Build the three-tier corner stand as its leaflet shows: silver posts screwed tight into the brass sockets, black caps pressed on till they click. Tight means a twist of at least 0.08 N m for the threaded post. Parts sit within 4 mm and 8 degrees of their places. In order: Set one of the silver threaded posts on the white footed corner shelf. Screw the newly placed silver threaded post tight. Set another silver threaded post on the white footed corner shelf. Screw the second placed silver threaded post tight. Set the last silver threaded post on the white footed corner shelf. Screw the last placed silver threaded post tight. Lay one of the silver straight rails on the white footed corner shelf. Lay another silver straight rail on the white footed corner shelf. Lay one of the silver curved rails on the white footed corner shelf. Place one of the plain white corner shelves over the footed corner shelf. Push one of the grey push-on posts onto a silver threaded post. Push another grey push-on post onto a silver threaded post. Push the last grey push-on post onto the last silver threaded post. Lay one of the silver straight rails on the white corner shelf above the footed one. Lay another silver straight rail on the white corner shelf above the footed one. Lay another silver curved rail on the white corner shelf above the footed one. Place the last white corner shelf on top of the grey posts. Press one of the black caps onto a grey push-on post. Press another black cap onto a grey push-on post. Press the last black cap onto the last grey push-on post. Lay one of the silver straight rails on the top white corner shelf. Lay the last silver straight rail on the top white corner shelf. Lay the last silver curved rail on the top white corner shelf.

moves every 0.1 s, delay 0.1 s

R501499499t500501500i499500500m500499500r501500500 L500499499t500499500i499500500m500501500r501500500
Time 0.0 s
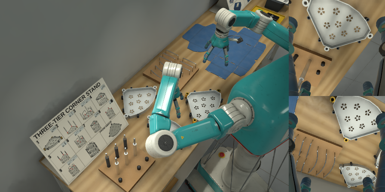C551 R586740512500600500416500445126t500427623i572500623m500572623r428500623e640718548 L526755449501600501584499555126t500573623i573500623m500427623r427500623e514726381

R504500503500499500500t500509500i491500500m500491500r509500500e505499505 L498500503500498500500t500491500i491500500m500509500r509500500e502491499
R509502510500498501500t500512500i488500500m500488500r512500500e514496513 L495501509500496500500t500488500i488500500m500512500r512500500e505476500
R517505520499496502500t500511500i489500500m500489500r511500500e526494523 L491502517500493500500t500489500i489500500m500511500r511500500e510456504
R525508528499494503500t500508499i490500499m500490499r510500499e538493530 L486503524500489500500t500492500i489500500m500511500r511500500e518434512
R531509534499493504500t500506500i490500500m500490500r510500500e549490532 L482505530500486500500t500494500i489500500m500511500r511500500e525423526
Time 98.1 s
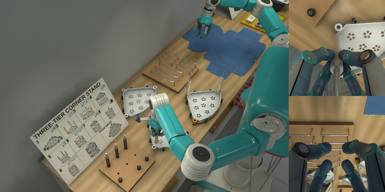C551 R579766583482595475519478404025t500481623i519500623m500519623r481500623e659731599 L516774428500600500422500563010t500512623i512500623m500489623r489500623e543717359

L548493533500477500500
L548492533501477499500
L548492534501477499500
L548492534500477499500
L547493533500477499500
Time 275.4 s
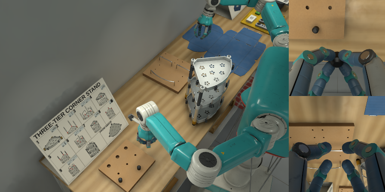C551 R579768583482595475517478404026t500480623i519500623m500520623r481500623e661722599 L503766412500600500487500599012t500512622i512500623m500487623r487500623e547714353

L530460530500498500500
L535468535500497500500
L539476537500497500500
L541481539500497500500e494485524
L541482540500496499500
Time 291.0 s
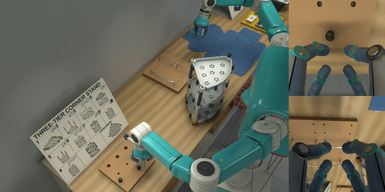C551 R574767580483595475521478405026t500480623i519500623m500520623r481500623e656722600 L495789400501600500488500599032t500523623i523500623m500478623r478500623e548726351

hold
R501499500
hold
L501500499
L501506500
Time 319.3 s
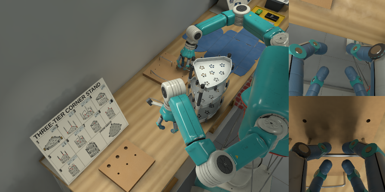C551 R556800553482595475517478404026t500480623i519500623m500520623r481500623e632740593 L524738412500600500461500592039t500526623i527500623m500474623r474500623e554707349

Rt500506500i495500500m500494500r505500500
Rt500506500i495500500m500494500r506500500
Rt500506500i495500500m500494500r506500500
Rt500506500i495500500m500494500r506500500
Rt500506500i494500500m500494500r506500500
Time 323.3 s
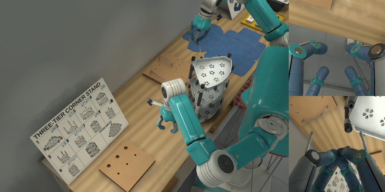C551 R558715509480598498465491407000t500495622i507500622m500506622r493500622e616683560 L524738412500600500462500593039t500526623i527500623m500474623r474500623e555707349

R503507448494516506500
R502515460495513505500
R502519478497507503500
R501518491
R501510498
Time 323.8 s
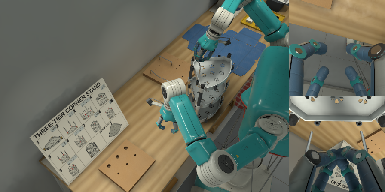C551 R559721484470595496443479420000t500495622i507500622m500506622r493500622e611680549 L525739412500600500462500593039t500526623i527500623m500474623r474500623e555706349

R501502500
R501499500
hold
hold
R501498500500501500500
R500501500
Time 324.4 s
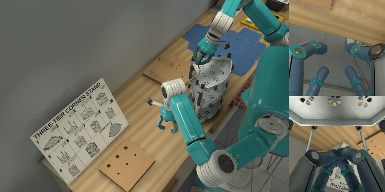C551 R559724484470595496443479420000t500495622i507500622m500506622r493500622e610682549 L524739412500600500462500593039t500526623i527500623m500474623r474500623e555706349

R499507500500501500500
R499509499
hold
hold
hold
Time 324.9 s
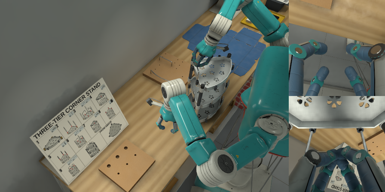C551 R558727484470595496442478421000t500495622i507500622m500506622r493500622e609683549 L524739412500600500462500593039t500526623i527500623m500474623r474500623e555706349

R501500500
R500501500
R500503500
R501505500
R501506500
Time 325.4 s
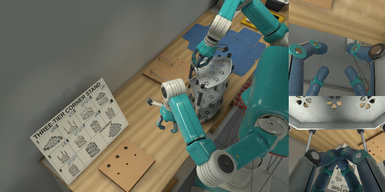C551 R558729484470595496442479421000t500495622i507500622m500506622r493500622e609683549 L524739412500600500462500593039t500526623i527500623m500474623r474500623e555706349

R501507500
R501506499
R501505499
hold
R501500500
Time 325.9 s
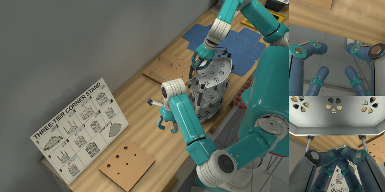C551 R558733484470595496442479421000t500495622i507500622m500506622r493500622e608685550 L524739412500600500462500593039t500526623i527500623m500474623r474500623e555706349

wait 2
Rt500522482i469500472m500468471r531500471
R501498500t500509492i484500487m500483487r516500487
Rt500492499i504500498m500504498r496500498
Rt500486501i512500501m500513501r488500501
Rt500485502i514500501m500515501r486500501
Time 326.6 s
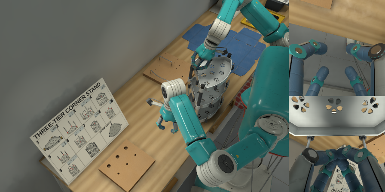C551 R558732484470595496442479421002t500492621i508500621m500508621r492500621e608685550 L524739412500600500462500593039t500526623i527500623m500474623r474500623e555706349

Rt500489502i512500502m500513502r488500502
Rt500497501i505500501m500505501r495500501
hold
Ri499500500m500499500
hold
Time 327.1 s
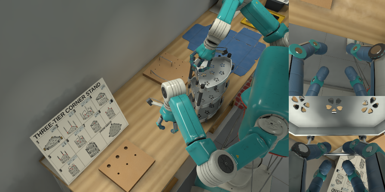C551 R558732484470595496442479421027t500480623i520500623m500520623r480500623e608685550 L524739412500600500462500593039t500526623i527500623m500474623r474500623e555706349

R501495499m500499500
R501489499e504494498
R501483500e505492497
R501478501500500499500e504493496
R498475507500498497500e503495498
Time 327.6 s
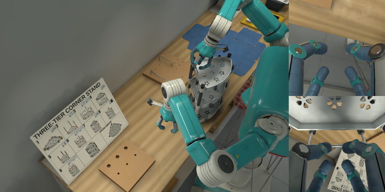C551 R558727484470595496442479421025t500480623i520500623m500519623r480500623e610683549 L525739412500600500462500593039t500526623i527500623m500474623r474500623e555707349

R494474519501496494500
R490485532502492493500
R488506543502489495500
R487521549502488498500
R486526550501487499500
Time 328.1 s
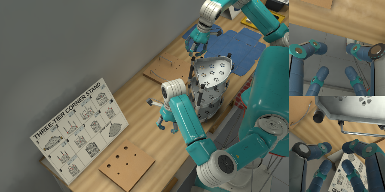C551 R553723500480598495452486414025t500480623i520500623m500519623r480500623e610685554 L524739412500600500462500593039t500526623i527500623m500474623r474500623e555706349

R486526548501487499500e505522528
R487526548501487499500e506521525
R487526548501487499500e505522522
R487527550501487499500
R486526549501487499500
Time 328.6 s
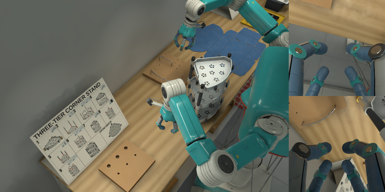C551 R545738526484598492474488404025t500480623i520500623m500519623r480500623e613698569 L524739412500600500462500593039t500526623i527500623m500474623r474500623e555707349

R486526548501487499500
R487526548501487499500
R487526549501487499500
R488529546500487500500
R488533543499488501500e497522504
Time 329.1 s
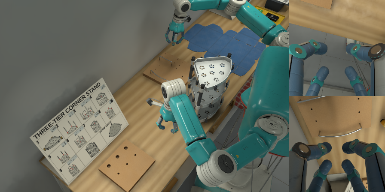C551 R536753553488599489498488401025t500480623i520500623m500519623r480500623e613710576 L524739412500600500462500593039t500526623i527500623m500474623r474500623e555707349

R490539538498489502500e496522503
R492545531497491503500
R495548522495494505500
R497546513495496505500
R500538507496498505500
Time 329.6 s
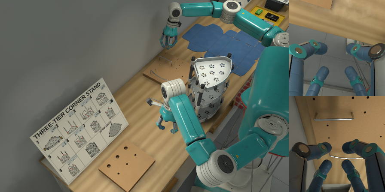C551 R531777570486597480515482403025t500480623i519500623m500519623r480500623e611725579 L524739412500600500462500593039t500526623i527500623m500474623r474500623e555707349

R501527502496499504500
R501514500
R501505499
hold
hold
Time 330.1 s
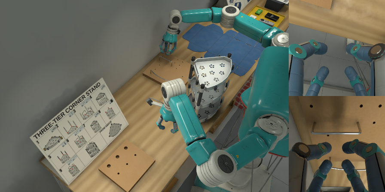C551 R530788571482595475518478404025t500480623i519500623m500519623r480500623e613733581 L524739412500600500462500593039t500526623i527500623m500474623r474500623e555707349

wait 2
R500504500
R500511500
R500519499
R501523499e499510498
R501521500e499508498
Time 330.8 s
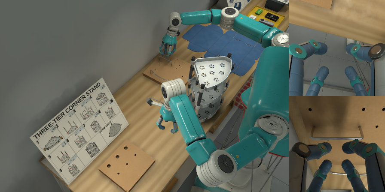C551 R530793571482595475517478404025t500480623i519500623m500519623r480500623e612736580 L524739412500600500462500593039t500526623i527500623m500474623r474500623e555707349

R501514500
R501508499
hold
hold
hold
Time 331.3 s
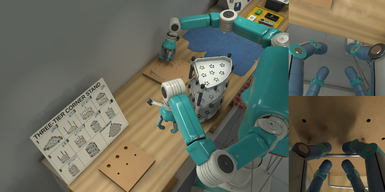C551 R530801571482595475517478404025t500480623i519500623m500519623r480500623e612739579 L524739412500600500462500593039t500526623i527500623m500474623r474500623e555707349

hold
hold
R501498501
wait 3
Rt500505500i495500500m500495500r505500500
hold
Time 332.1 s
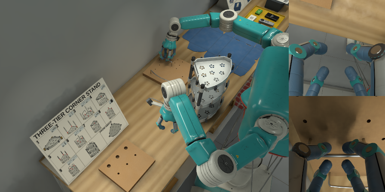C551 R530800571482595475517478404025t500480623i519500623m500519623r480500623e612739579 L524739412500600500462500593039t500526623i527500623m500474623r474500623e555707349

Rt500505500i495500500m500495500r505500500
Rt500506500i495500500m500495500r505500500
Rt500505500i495500500m500495500r505500500
Rt500505500i495500500m500495500r505500500
Rt500506500i495500500m500494500r506500500
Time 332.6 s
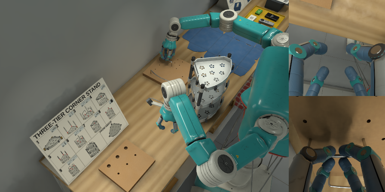C551 R530800571482595475517478404010t500489624i512500623m500512624r487500623e612739579 L524739412500600500462500593039t500526623i527500623m500474623r474500623e555707349

Rt500501500i494500500m500499500r502500500
Rt500502499i498500499m500496499r503500499
Rt500512492i484500489m500481488r518500488
Rt500522484i471500477m500469476r531500476
Rt500527479i466500468m500464466r536500467
Rt500522483i469500472m500468472r531500472
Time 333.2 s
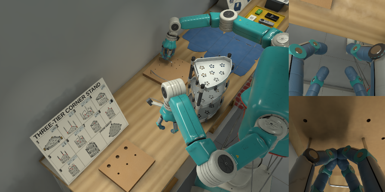C551 R530800571482595475517478404000t500494622i507500622m500507622r493500622e612739579 L524739412500600500462500593039t500526623i527500623m500474623r474500623e555707349

Rt500522482i468500471m500468471r532500471
Rt500523482i468500470m500467470r532500470
Rt500523481i467500469m500467469r533500469
hold
R500496500
R500490500
R500485499
R501482499
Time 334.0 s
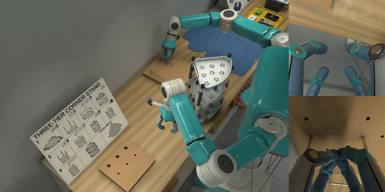C551 R530798571482595475517478404000t500495621i507500622m500507622r493500622e612738579 L524739412500600500462500593039t500526623i527500623m500474623r474500623e555707349

R502478499501500499500
R503470497503500498500
R507462491503497498500
R513455483503494498500
R520454475502491498500e510472506
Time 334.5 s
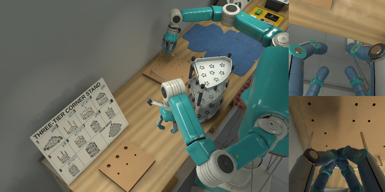C551 R532783568485596478520481404000t500495621i507500622m500507622r493500622e613731581 L524739412500600500462500593039t500526623i527500623m500474623r474500623e555707349

R525456469501489498500e515474508
R528460466500487499500e516478508
R528461466499487500500e513481506
R528462466498487499500e510482503
R528460465498486499500e509481501
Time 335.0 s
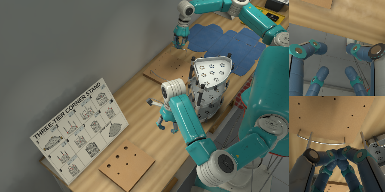C551 R547761552491597477540482410000t500495621i507500622m500506622r493500622e620718585 L524739412500600500462500593039t500526623i527500623m500474623r474500623e555706349

R529461465499486500500
R529461465499487500500
R528462466498487500500
R527461465498487500500
R528461465498487500500e501481493
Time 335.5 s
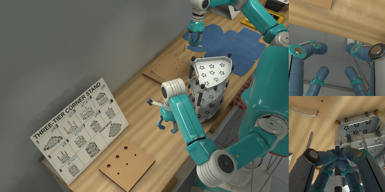C551 R563740533498596473562480424000t500495621i507500622m500506622r493500622e624708585 L524739412500600500462500593039t500526623i527500623m500474623r474500623e555706349

R529461465498487500500e500480491
R528463466498487501500e499483491
R525467469498488501500e497485490
R519480477498491500500e497491493
R511500487e499500499
